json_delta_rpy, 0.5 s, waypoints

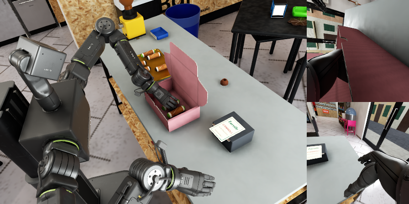R 470 -302 160, 25 43 -87, 87 -50 0, 81, tips 13 -10 103, 18 89 104, 3 90 105, -11 90 102, -24 88 86. L 488 145 19, 55 16 -82, -28 96 0, 28, tips 13 -17 105, 17 -58 106, 3 -57 105, -11 -52 102, -24 -53 92. Base. Camera 373 -612 812, 3 71 -70, 98 -17 -13

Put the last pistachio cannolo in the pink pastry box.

{"right": {"position": {"x": -0.1, "y": 0.0, "z": -0.1}, "thumb": {"thumb_x": -0.1, "thumb_y": 0.1, "thumb_z": 0.0}, "index": {"index_x": 0.0, "index_y": -0.1, "index_z": 0.0}, "middle": {"middle_x": 0.0, "middle_y": -0.1, "middle_z": 0.0}, "ring": {"ring_x": 0.0, "ring_y": -0.1, "ring_z": 0.0}, "little": {"little_x": 0.0, "little_y": -0.1, "little_z": 0.0}}, "left": {"grip": 0.53, "thumb": {"thumb_x": 0.0, "thumb_y": 5.3, "thumb_z": 0.0}, "index": {"index_x": 0.0, "index_y": -9.3, "index_z": 0.0}, "middle": {"middle_x": 0.0, "middle_y": -9.2, "middle_z": 0.0}, "ring": {"ring_x": 0.0, "ring_y": -14.9, "ring_z": 0.0}, "little": {"little_x": -0.1, "little_y": -15.5, "little_z": 0.0}}}
